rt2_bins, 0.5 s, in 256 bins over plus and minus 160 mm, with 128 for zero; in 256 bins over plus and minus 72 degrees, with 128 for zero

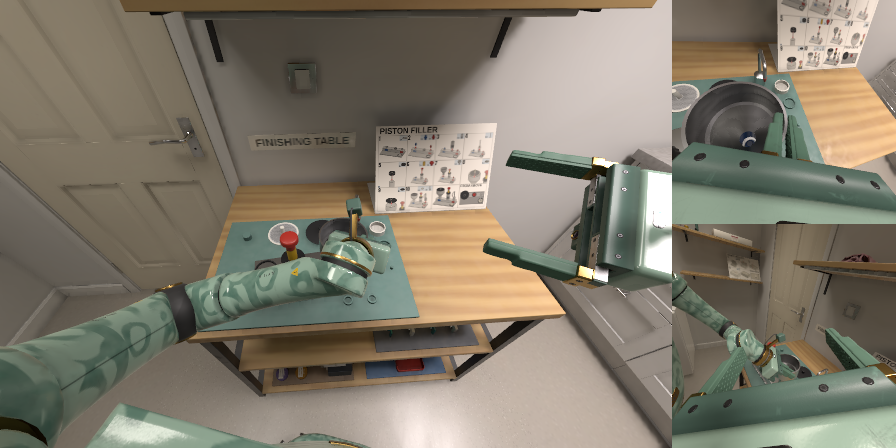R 377 -134 445, 30 95 -7, 89 -25 39, 110. L 493 21 207, 80 -12 -59, -15 -99 -1, 6. Base. Camera 129 16 626, 69 14 -71, 20 -98 0

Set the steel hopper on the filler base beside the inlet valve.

0 128 128 128 128 128 128 0 127 128 110 128 128 128 254 128 128 128
